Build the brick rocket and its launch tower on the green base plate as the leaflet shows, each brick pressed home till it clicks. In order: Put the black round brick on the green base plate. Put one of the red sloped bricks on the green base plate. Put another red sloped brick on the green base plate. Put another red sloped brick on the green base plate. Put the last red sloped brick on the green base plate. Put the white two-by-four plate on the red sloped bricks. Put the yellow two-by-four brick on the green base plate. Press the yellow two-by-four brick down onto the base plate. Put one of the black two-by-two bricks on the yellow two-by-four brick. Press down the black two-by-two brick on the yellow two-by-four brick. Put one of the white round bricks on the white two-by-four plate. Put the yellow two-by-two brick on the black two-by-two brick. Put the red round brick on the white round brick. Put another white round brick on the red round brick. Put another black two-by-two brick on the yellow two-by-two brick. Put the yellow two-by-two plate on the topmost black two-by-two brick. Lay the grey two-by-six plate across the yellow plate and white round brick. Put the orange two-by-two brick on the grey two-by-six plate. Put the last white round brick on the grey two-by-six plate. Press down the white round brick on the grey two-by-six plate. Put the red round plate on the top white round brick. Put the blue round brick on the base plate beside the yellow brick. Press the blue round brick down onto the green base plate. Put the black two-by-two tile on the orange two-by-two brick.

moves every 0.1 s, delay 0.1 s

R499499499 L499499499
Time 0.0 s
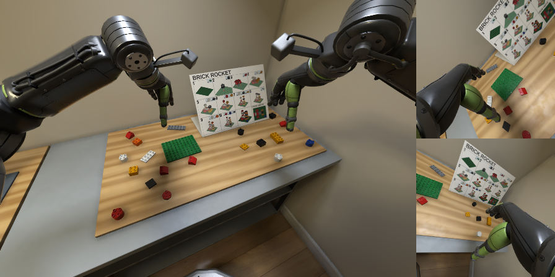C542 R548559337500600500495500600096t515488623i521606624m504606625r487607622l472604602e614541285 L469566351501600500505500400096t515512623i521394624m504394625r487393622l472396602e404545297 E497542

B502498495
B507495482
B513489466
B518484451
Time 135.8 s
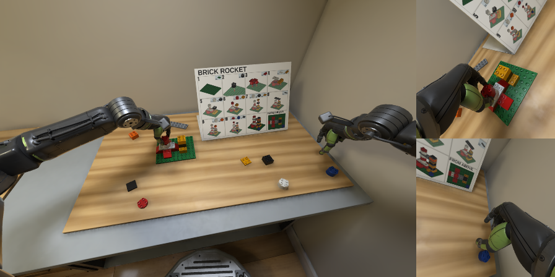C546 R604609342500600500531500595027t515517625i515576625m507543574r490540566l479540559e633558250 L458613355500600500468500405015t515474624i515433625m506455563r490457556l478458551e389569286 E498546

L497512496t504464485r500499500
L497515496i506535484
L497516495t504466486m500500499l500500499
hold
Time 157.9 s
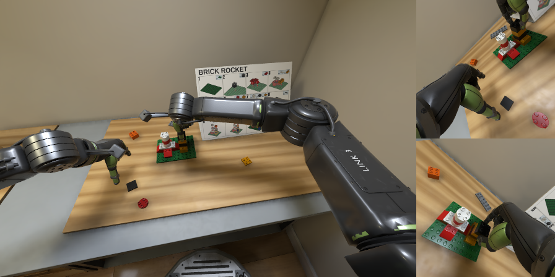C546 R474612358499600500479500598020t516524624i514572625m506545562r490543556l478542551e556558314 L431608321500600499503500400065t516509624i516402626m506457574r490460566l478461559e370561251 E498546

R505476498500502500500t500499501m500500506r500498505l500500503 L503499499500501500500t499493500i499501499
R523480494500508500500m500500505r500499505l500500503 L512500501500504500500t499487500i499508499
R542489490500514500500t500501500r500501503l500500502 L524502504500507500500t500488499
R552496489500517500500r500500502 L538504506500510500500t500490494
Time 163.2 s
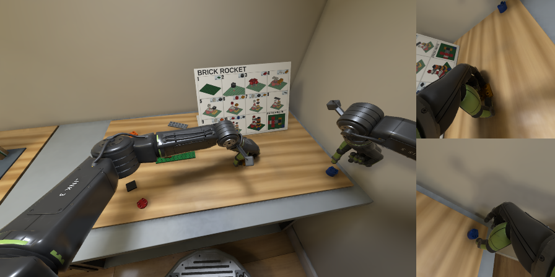C546 R617612327500600500600500507028t515517624i515577625m506543574r490540566l479539560e630557259 L538633341500600501411500455020t516481606i518435607m506457574r490460566l479461560e444580307 E498546

L496492499500497500500t500498500i500501500
L491483501500494500500t500495499i500502499m500500498r500500498l500500498
L481479504500489500500t500492498i501505497m500500497r500500497
L472480505500484500500t500493498m500500497l501500497
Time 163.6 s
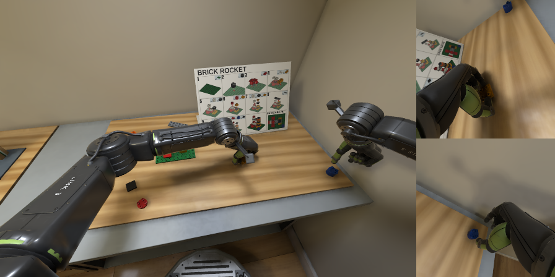C546 R617612327500600500600500507028t515517624i515577625m506543574r490540566l479539560e630557259 L536628341500600501414500448017t517479607i518436608m506457573r490460565l479460559e442579308 E498546

L467483507500482500500t500492498i502510496m500500497r500500497e476490500
L466485508500481500500t500494497m500500497r500500497l501499498e476490499
L466486508500481500500m500500497r500500497l500500498
L466486508500481500500m500500497r500500497l500500498
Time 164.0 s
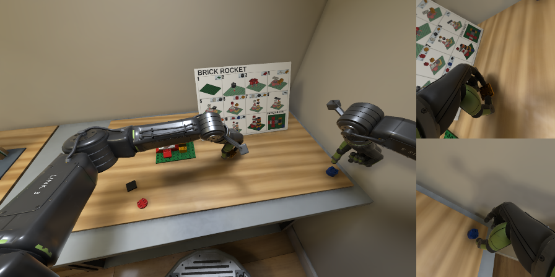C546 R617612327500600500600500507028t515517624i515577625m506543574r490540566l479539560e630557259 L522621345500600501432501427016t517477608i518435609m506456569r490460562l479460556e431575307 E498546

L466487508500482500500
L466487508500482501500m500500497r500499497l500499498
L465486508500482501500
L465486508500481500500m500500497l500499498
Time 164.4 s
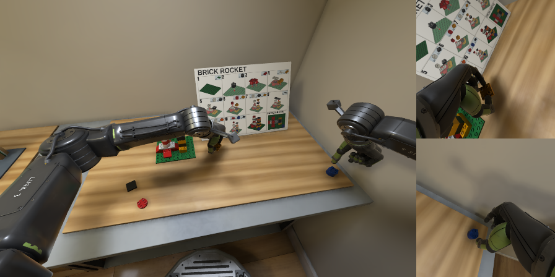C546 R617612327500600500600500507028t515517624i515577625m506543574r490540566l479539560e630557259 L507616349500600501455501410016t518476608i518435609m506456566r490460558l479460553e422573306 E498546

L465487508499481500500e484491496
L465487508500481500500t498495497m500499498r499499499l500499498e485490496
L466487508500482501500
L466487508500482501500
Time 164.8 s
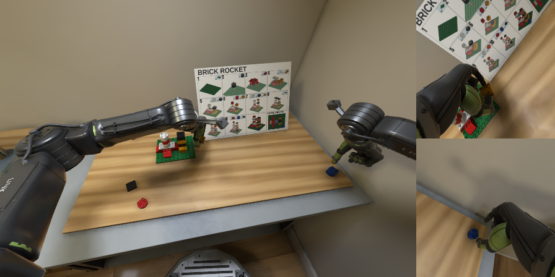C546 R617612327500600500600500507028t515517624i515577625m506543574r490540566l479539560e630557259 L491610353500600500483501401016t517476608i518435609m506456563r490459557l478458551e415570304 E498546

L465489508500481500500r500499499
L465490508500482500500
L472495506500485500500
L479500504500488500500
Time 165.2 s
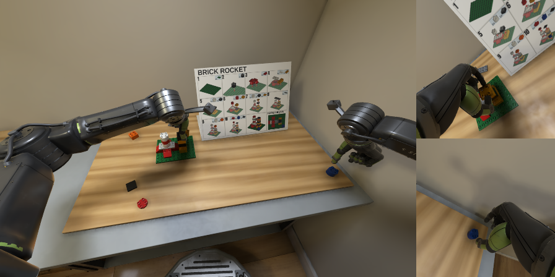C546 R617612327500600500600500507028t515517624i515577625m506543574r490540566l479539560e631557259 L477606356500600500511500401016t517476608i518435609m506455563r490458556l478458551e409568301 E498546

L489501502500494501500
L496500500500498501500
hold
L500499499
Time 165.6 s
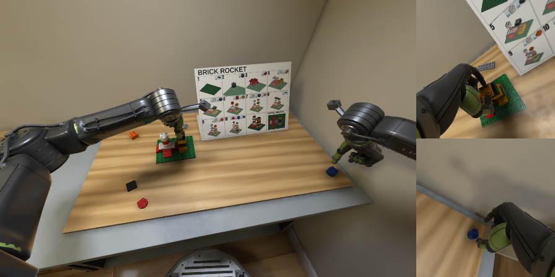C546 R617612327500600500600500507028t515517624i515577625m506543574r490540566l479539560e631557259 L473607357499600500519500402016t517476608i518435609m506455563r490458556l478458551e408568301 E498546

L500499499500500499500
L500501501499499496500
L499504503497498493500
L499505503497498491500e496503497
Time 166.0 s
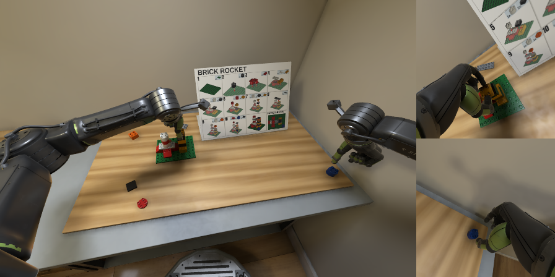C546 R617612327500600500600500507028t515517624i515577625m506543574r490540566l479539560e630557259 L473607358503600499520498402016t517476608i518435609m506455563r490458556l478458551e408568300 E498546

L499504503498498492500
L500502501499499495500
L500501500
L499501500
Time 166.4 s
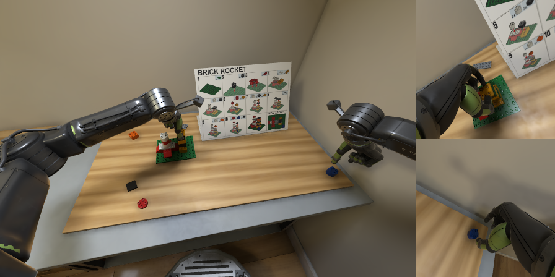C546 R617612327500600500600500507028t515517624i515577625m506543574r490540566l479539560e631557259 L474609359513599496522493403016t517476608i518435609m506455563r490458556l478458551e406570299 E498546

L499501499
L499501499
L498501500
L498502500
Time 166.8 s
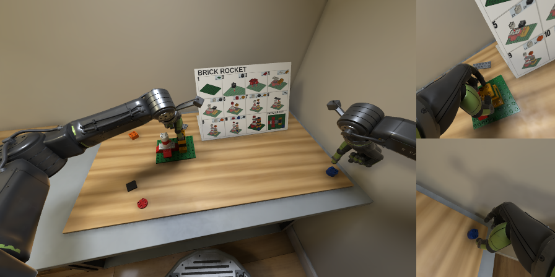C546 R617612327500600500600500507028t515517624i515577625m506543574r490540566l479539560e631557259 L474610359513599496522493403016t517476608i518435609m506455563r490458556l478458551e406570299 E498546

L498502500
R499499500
L498502500
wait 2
L497502499499499500500
hold
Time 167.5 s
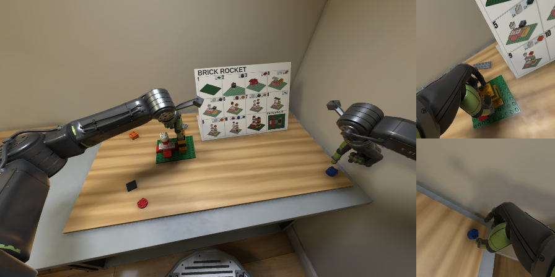C546 R617612327500600500600500507028t515517624i515577625m506543574r490540566l479539560e630557259 L474610360513599496522493403016t517476608i518435609m506455563r490458556l478458551e406570299 E498546

L497502499
hold
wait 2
L498503499
Lt499496498i501508496r500499500
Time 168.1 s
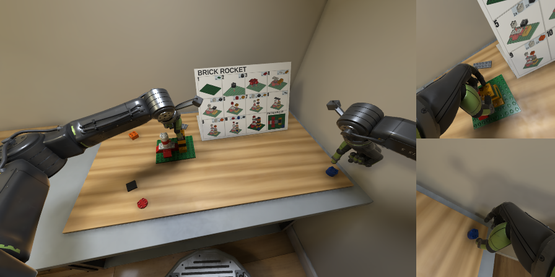C546 R617612327500600500600500507028t515517624i515577625m506543574r490540566l479539560e630557259 L473610359513599495522493403016t517476608i518435609m506455563r490458556l478458551e406570299 E498546

L498501499500499500500t499498499i500503499
L498498499t500501500i500499500r500501500
Lt500504500i500497500r500501500
L499496498501501501500t500507501i500495500
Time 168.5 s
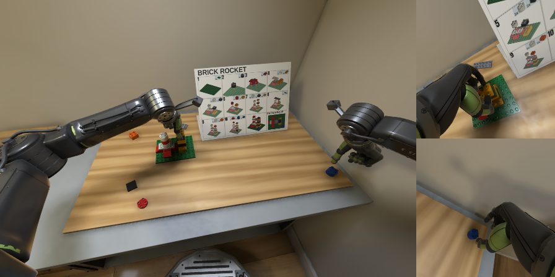C546 R617612327500600500600500507028t515517624i515577625m506543574r490540566l479539560e630557259 L473610359513599495523492403016t517476608i518435609m506455563r490457556l478458551e406571299 E498546

L499492497502502503500t500504499i499491499m500501505r500501504l500502504
L499488496503502506500t501493498i500506499m500501511r500502510l501503509
L500490497503502508500t501486498i500506499r500501509
L501494498502503508500i500506500
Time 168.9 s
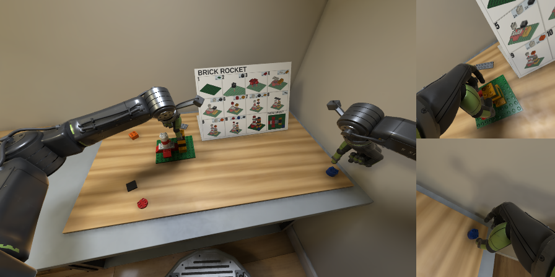C546 R617612327500600500600500507028t515517624i515577625m506543574r490540566l479539560e631557259 L472608359510599497522495403025t517482608i518428608m506456566r490459558l478460553e406569299 E498546

Lt500495500i500501500
L499501499501500501500t499504499i500503499l500500499
L499504499t500504500i500503500l500499500
L499506499t500499500
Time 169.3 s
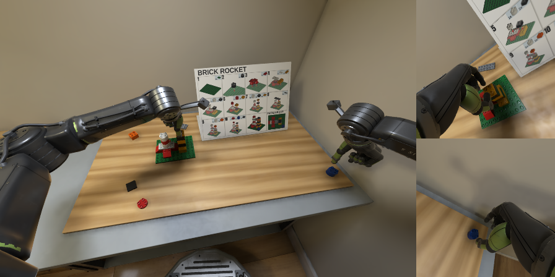C546 R617612327500600500600500507028t515517624i515577625m506543574r490540566l479539560e630557259 L473606358501600499519499402008t517469607i518435608m506457574r490460566l479461560e408567300 E498546

L499506499l500500501
L499506499t500496500i500501500
L499507498t500498499i500503499l500500499
L498508497t501498498i501505498m500500497r500500497l500500497
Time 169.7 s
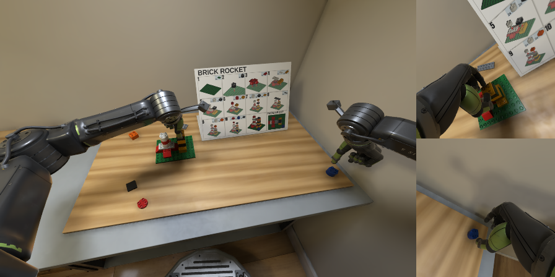C546 R617612327500600500600500507028t515517624i515577625m506543574r490540566l479539560e630557259 L473609359501600500519500402007t517469607i518438607m506457574r490460566l479461560e408569300 E498546

L498510497t501497498i501505499l501500497
L498511497t501496498i501504500m500500497r500500497l501500497
L498513498i500504501m500500497r500500497l501499498
L498515498m500500497l501500498
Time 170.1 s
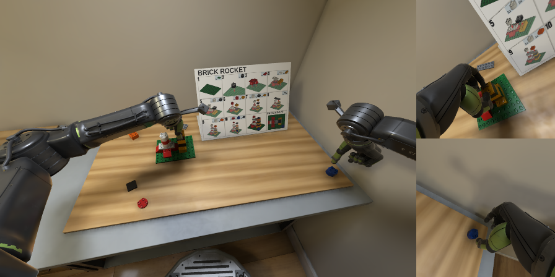C546 R617612327500600500600500507028t515517624i515577625m506543574r490540566l479539560e630557260 L472610359501600501520501402004t518468606i519442604m506457571r490460563l479461557e407570300 E498546

Lt500497498i499501503m500500497r500500497l500500498
Lt499499499m500500497r500500497l500500498
Lt499501500i499498504m500500497
Li499497504m500499499r500499499l500499499
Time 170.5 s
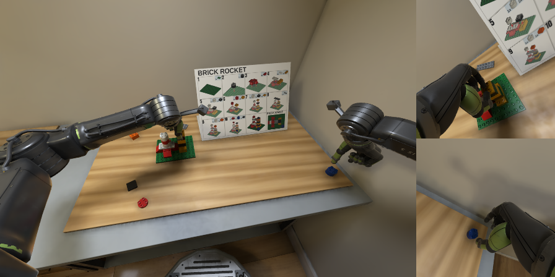C546 R617612327500600500600500507028t515517624i515577625m506543574r490540566l479539560e630558260 L472611359501600502520502402001t518467605i519445603m506456567r490460560l479460554e407570301 E498546

L499512499t499501501m500499501l500499500
L500504499t499501501i498495505m500500502r500500501l500500501
L501496500t499502501i498493505m500501505r500500502l500501504e503493503
L501492501i498491505m500499504r500501506l500501503
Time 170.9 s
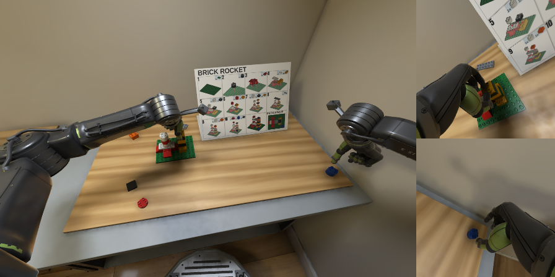C546 R617612327500600500600500507028t515517624i515577625m506543574r490540566l479539560e630557260 L472610359501600501520501402003t518468606i519444604m507456567r490459559l479460554e407570300 E498546

L500490501499501500500t499505500i498489502m500499504
L499484502500502500500t499512501i498484500m500500502r500500504l500500502
L497480506500504500500t498511502m500500502
L493488521500508500500t498509501i499492500m500501503r500500501
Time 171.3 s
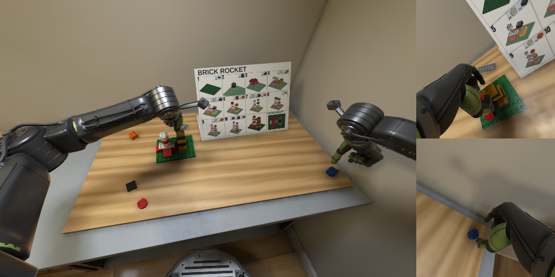C547 R617612327500600500600500507028t515517624i515577625m506543574r490540566l479539560e630557259 L473606359501600500518500402016t517474606i517431608m507456572r490460565l478461557e408567300 E498546

L489502535500511500500t499503499l500500502
L487513541500513500500
L487519542501514500500t501500499l501500501
L488522541501513500500
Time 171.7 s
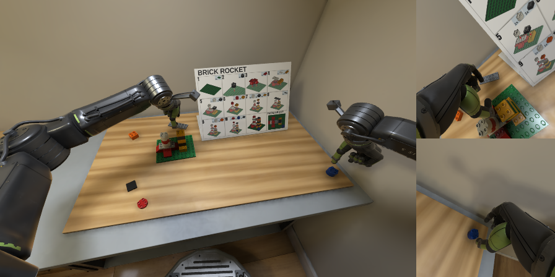C546 R617612327500600500600500507028t515517624i515577625m506543574r490540566l479539560e631557259 L468607375500600499500499400027t515482606i516423608m507457574r491460566l478461559e408566301 E498546

L489524539501513500500e515506506
L490527534501513500500
L491527528502511500500
L494524517502508499500
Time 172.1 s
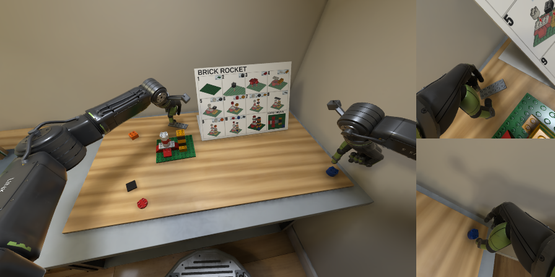C547 R617612327500600500600500507028t515517624i515577625m506543574r490540566l479539560e631557259 L463618391500600499481499402027t516482606i516423608m507457574r491460566l479461559e415569304 E498546

L497518507501506499500
L499510502
L500503500501501500500
hold
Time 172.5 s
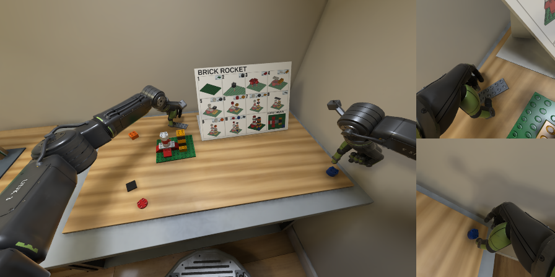C547 R617612327500600500600500507028t515517624i515577625m506543574r490540566l479539560e631557259 L463625395500600500474500404027t516482606i516423608m507457574r491460566l479461559e419573304 E498546

hold
L499506499
L499513500
L499514500
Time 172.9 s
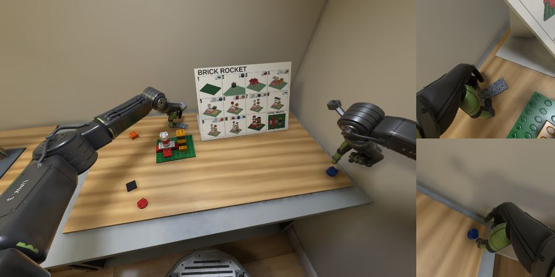C546 R617612327500600500600500507028t515517624i515577625m506543574r490540566l479539560e631557259 L462626395500600500474500404027t516482606i516423608m507457574r491460566l479461559e419574304 E498546

L499512499500500500500t501495500i501505500
L500509499
L500506499i501505500
Lt500498500i500505500
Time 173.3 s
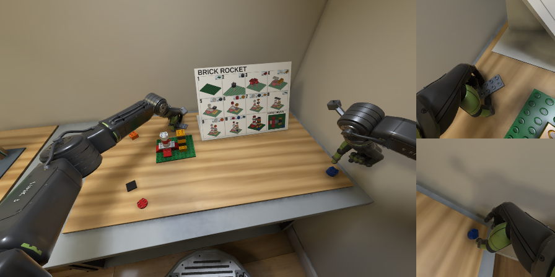C547 R617612327500600500600500507028t515517624i515577625m506543574r490540566l479539560e631557259 L462632395500600500473500404022t517479606i517427608m507457574r491460566l479461559e421577304 E498546

Li500505500
Lt500499500
Lt500497500i500504501
Lt500499500i500500501
L499501499t500498499i500502499m500500499
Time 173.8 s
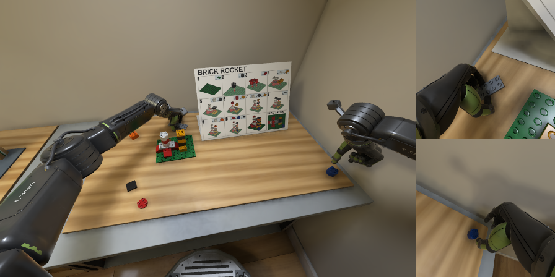C546 R617612327500600500600500507028t515517624i515577625m506543574r490540566l479539560e631557259 L463633395500600500473500404016t517476606i517433607m507457574r491460566l479461559e421577304 E498546

Lt500496498i501505498m500500497r500500497l500500497
L499500499t500493498i501507498
L499491498500499500500i501507498m500500497
L499480497500497500500t500493498i501508498m500500497r500500497l501500498
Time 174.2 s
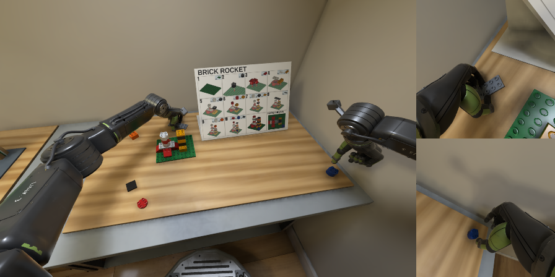C546 R617612327500600500600500507028t515517624i515577625m506543574r490540566l479539560e631557259 L463633395500600500474500404016t517475606i517433607m507457572r491460563l479460557e421577304 E498546

L499467490500493500500i502509497m500500497l501499498
L500460480500489500500t501492497m500500497r500500497l500500498e480481497
L501461470500487500500m500500497r499500497l500500498e476482493
L501466461499487500500e477485492
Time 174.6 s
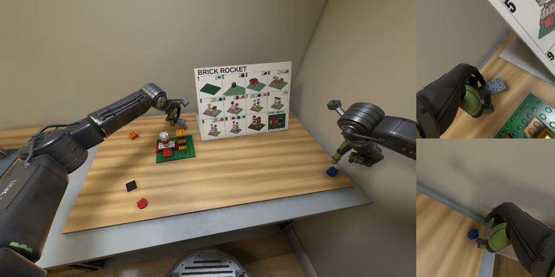C547 R617612327500600500600500507028t515517624i515577625m506543574r490540566l479539560e631557259 L463618389500600500486500401015t517475607i518433608m507457568r491460560l479460555e415572303 E498546

L502471455499486500500m500500497r500499498l500499498
L502476453499486500500
L502480454499487500500
L501483458499488500500m500499498r499499499l500499498
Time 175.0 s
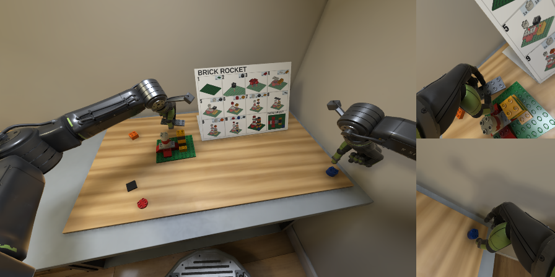C546 R617612327500600500600500507028t515517624i515577625m506543574r490540566l479539560e631557259 L464607370500600500507500400015t517475607i518433608m507456565r491459558l479459552e405567299 E498546

L501491467499491500500
L501498478499494500500e496497498
L500501489499497500500m500499499r500499499
hold
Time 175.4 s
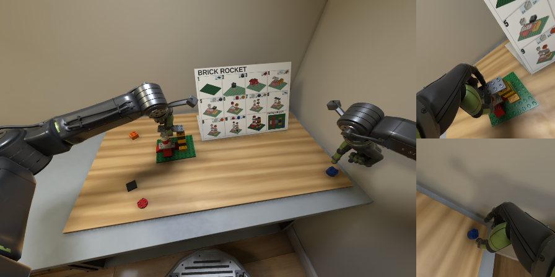C546 R617612327500600500600500507028t515517624i515577625m506543574r490540566l479539560e631557259 L465604358500600501519500402016t517475607i518433608m507455563r490459557l478458551e402566297 E498546

hold
hold
L500502499499498497500
L500506499498497493500
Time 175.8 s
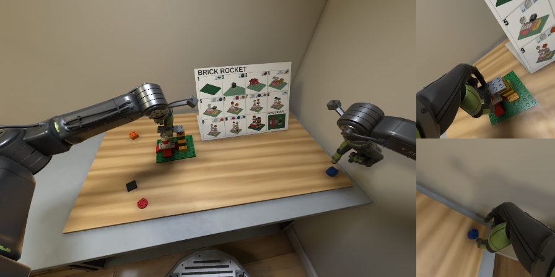C546 R617612327500600500600500507028t515517624i515577625m506543574r490540566l479539560e631557259 L465604358501600500520500402016t517475607i518433608m507455563r490458556l478458551e402565297 E498546

L499508500498497492500
L499507500498498492500
L500505499499499495500
L500503499
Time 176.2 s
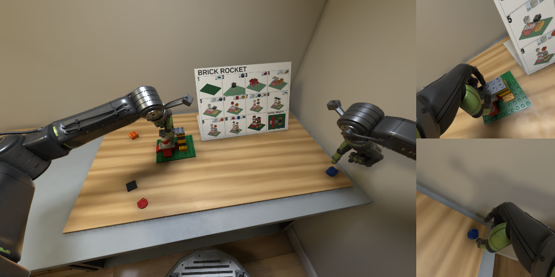C546 R617612327500600500600500507028t515517624i515577625m506543574r490540566l479539560e631557259 L465607358511599497523494403016t517475607i518433608m507455563r490458556l478458551e400568295 E498546

hold
L499501499
L498501500
L498501500
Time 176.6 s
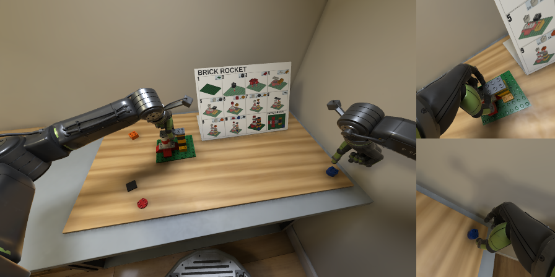C546 R617612327500600500600500507028t515517624i515577625m506543574r490540566l479539560e631557259 L465608358512599497523494403016t517475607i518433608m507455563r490458556l478458551e400569295 E498546

L498501500
L498502499
hold
hold
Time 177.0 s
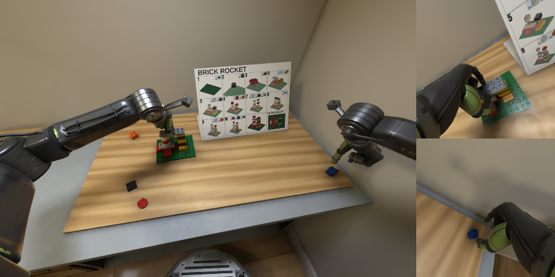C546 R617612327500600500600500507028t515517624i515577625m506543574r490540566l479539560e630557259 L465609358512599497523494403016t518475607i518433608m507455563r490458556l478458551e399569295 E498546

L498503499
Lt500494498i500507497r500499500
L498501499t500498499i500502499
L498499499t500501500i500499500r500501500
L499497499t499504500i500497500r500501500
L499496499t499506501i500495500
L499492498501501503500t499504500i499494500m500501505r500500503l500501503
